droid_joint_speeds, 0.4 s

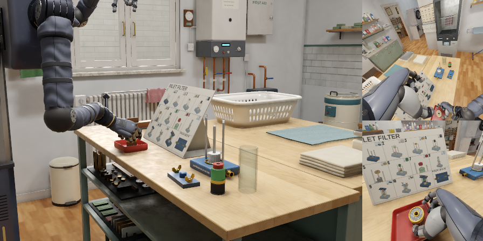R joints -8 17 -46 106 -40 -56 120, 418 -41 60, 44 50 -74, 75 -66 0, 39, tips 15 9 124, 15 84 125, 7 43 74, -10 40 65, -21 39 59. L joints 95 28 -53 104 100 -85 40, 424 -7 592, -26 -23 -94, -67 75 0, 47, tips 15 -4 125, 15 -89 126, 6 -43 74, -10 -40 66, -21 -39 59. Torso joints 925. Camera -324 -1482 436, 56 81 -19, 82 -57 0

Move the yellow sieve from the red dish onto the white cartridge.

[0.08, -0.06, -0.04, -0.15, -0.02, 0.03, 0.06, 0.59, 0.000, 0.000, 0.000, 0.000, 0.000, 0.000, 0.000, 0.000, 0.000, 0.000, 0.000, 0.000, 0.000, 0.000, 0.000, 0.01, -0.01, 0.00, 0.00, 0.00, 0.00, 0.01, 0.51, 0.000, 0.000, 0.000, 0.000, 0.000, 0.000, 0.000, 0.000, 0.000, 0.000, 0.000, 0.000, 0.000, 0.000, 0.000, 0.000]
